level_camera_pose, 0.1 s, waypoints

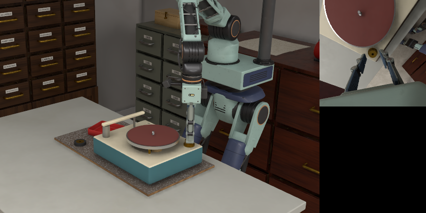R 114 705 1585, 1 100 0, 5 0 100, 50. Base. Camera 828, 1 36 93, 100 -2 0
R529676646501600500505500600050 B500500500

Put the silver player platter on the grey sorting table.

R529672647498600494508506599050
